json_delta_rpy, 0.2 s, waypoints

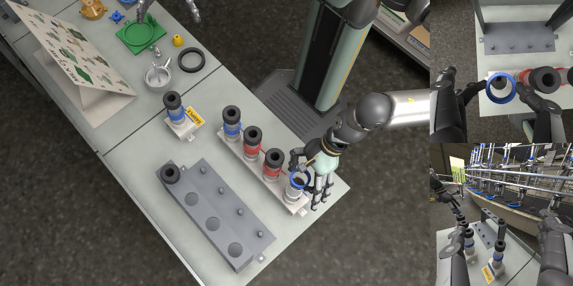R 500 -150 398, 62 78 -7, 77 -60 21, 126, tips 0 -75 145, 23 74 147, 0 74 147, -23 74 147. L 501 371 213, 43 -7 -90, -14 -99 1, 46, tips 0 33 144, 23 -84 143, 0 -31 146, -23 -79 145. Base. Camera 833 502 1256, -20 -32 -93, -76 65 -6

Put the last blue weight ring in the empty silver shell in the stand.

{"right": {"position": {"x": -0.5, "y": 0.0, "z": 0.2}, "rotation": {"roll": 0.0, "pitch": -0.1, "yaw": 0.0}}, "left": {"position": {"x": 10.1, "y": 4.2, "z": -3.2}, "rotation": {"roll": 0.0, "pitch": -0.3, "yaw": -0.5}, "grip": 0.25, "thumb": {"thumb_x": 0.0, "thumb_y": -28.0, "thumb_z": -9.0}, "index": {"index_x": 0.0, "index_y": 1.4, "index_z": 0.7}, "middle": {"middle_x": 0.0, "middle_y": 40.0, "middle_z": -17.0}, "ring": {"ring_x": 0.0, "ring_y": 0.2, "ring_z": 0.1}}}
